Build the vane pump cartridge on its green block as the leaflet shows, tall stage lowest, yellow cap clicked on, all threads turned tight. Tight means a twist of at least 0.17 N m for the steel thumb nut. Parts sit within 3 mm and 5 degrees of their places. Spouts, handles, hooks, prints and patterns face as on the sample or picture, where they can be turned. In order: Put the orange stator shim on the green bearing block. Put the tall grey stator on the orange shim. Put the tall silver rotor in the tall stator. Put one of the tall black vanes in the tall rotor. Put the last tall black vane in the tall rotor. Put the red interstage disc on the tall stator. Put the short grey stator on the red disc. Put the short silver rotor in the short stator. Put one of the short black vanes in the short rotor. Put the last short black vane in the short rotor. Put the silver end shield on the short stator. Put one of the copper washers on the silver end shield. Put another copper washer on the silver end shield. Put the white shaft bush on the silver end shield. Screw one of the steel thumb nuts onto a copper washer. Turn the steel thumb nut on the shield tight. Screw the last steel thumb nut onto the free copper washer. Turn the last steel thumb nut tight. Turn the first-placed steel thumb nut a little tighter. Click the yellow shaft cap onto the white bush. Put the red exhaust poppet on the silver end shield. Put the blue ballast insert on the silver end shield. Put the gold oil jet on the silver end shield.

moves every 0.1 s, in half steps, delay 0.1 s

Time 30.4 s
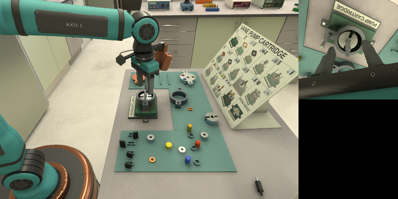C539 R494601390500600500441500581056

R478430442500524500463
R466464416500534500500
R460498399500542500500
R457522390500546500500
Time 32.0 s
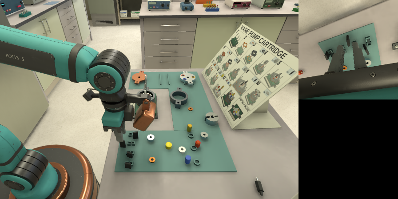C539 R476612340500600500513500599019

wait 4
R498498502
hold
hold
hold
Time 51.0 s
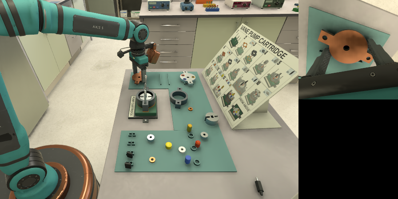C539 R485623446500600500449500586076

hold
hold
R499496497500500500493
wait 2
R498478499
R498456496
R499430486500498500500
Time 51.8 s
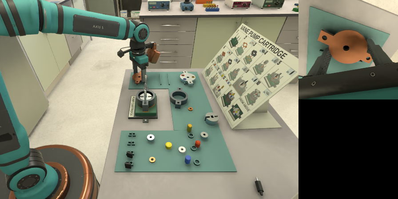C539 R485622446500600500449500586076

R501412470500496500500
R507402446500494500500
R512400423500492500500
R514398405500490500500
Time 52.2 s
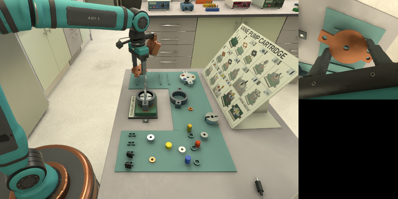C539 R486609441500600500447500585076

R515402395498488499500
R517412387498488499500
R518426379498488499500
R521450370500488500500
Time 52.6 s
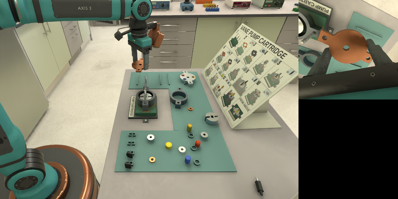C539 R489594424500600500441500581076

R521470364500488500500
R521486360500488500500
R520494365498490499500
R514510398498492499500
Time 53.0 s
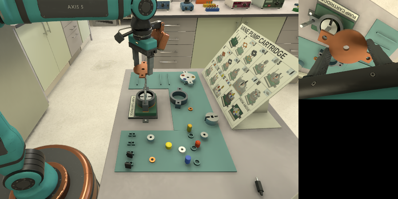C539 R493589402500600501436499577076

R509524434
R505526467
hold
hold
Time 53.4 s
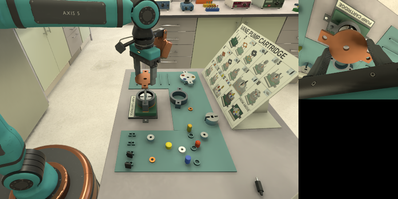C539 R494592392500600500434500575076

R498500499
hold
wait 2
R497504500
R497510500
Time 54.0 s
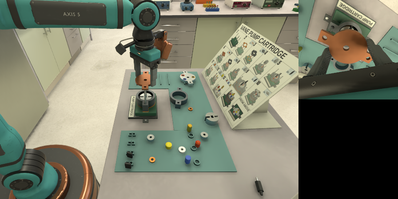C539 R494593391500600500434500575076

R497516500
R498522499
R498528499
R498536499
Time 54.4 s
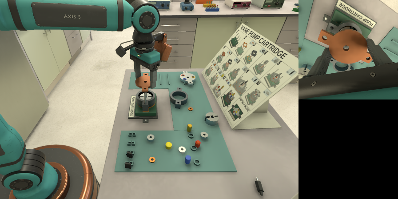C539 R494596391500600500434500575076

R498546499
R497552497
R498556499
R498552499
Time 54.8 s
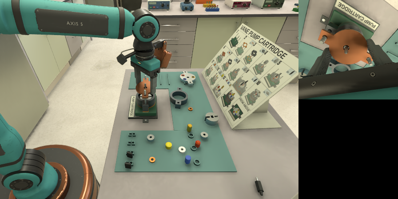C539 R494603391500600500434500575076

R498534499
hold
R498504499
hold
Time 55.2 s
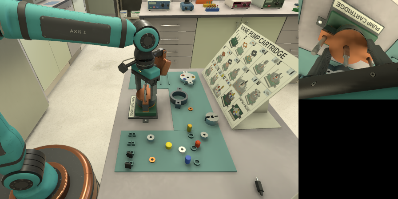C539 R494610391500600500434500575076

hold
R497500500501500498510
hold
hold
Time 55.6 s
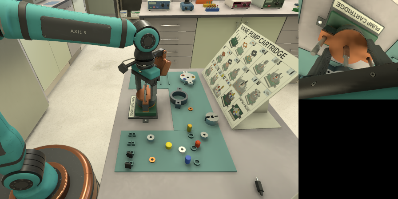C539 R494610391500600500434500575083

hold
R498486499
R498466499
R498438499
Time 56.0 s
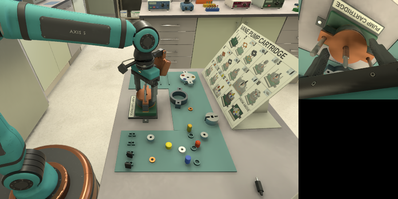C539 R494610391500600500434500575086

R498410499
R513402503500500500507
R538408512500498500500
R569440521
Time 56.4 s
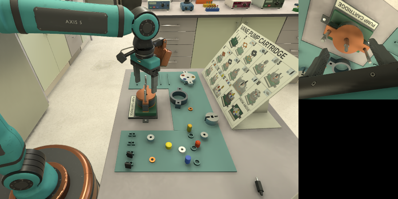C539 R495598391501600501434500575092

R600482529
R615524536500498500500
R620556537
R614574535500496500500
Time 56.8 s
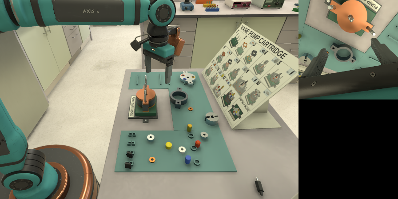C539 R509592396500600500433500575093

R605584533
R585584526
R556578516
R529556507
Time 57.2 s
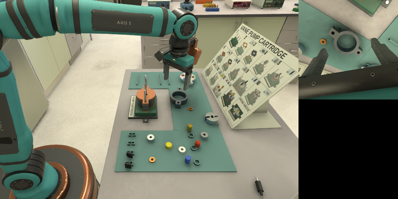C539 R527605401500600500432500573093

R509532502
hold
R499502499
hold
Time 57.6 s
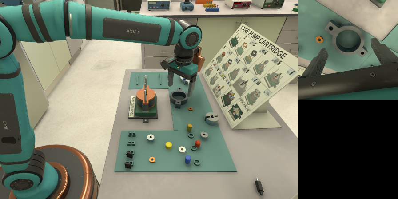C539 R530613403500600500432500573093

hold
R499510499
R499522499
R499536499
R499542499
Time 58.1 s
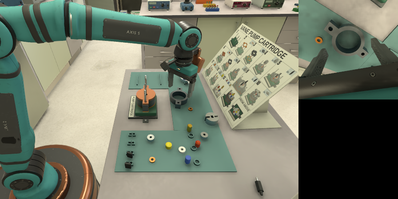C539 R530615403500600500432500573093

R497540497500498500500
R497536497
R497524497
R499512499
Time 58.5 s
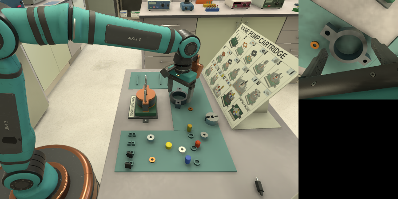C539 R530622402500600500432500573093

hold
hold
R499498499500500500478
hold
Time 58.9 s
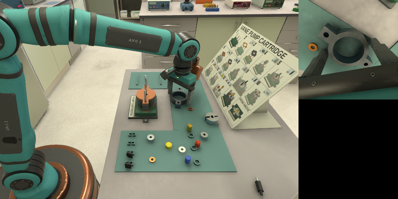C539 R530623402500600500431500573093

hold
hold
hold
R499496499500500500493
hold
R499496499500500500504
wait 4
R499480499
R496460499
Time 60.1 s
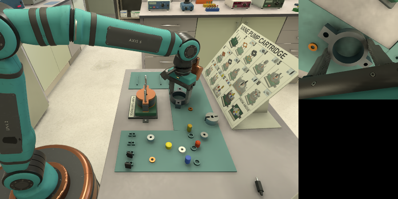C539 R530623402500600500432500573076

R489434495
R477416492501498499500
R456402486501494499500
R434398479500490500500
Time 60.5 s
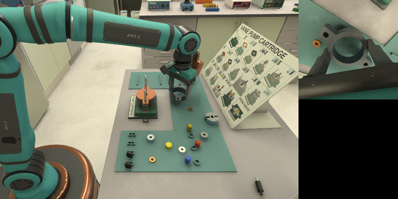C539 R529616402500600500431500573076

R417398473500486500500
R411400471500486500500
R406406469500486500500
R399414468500486500500
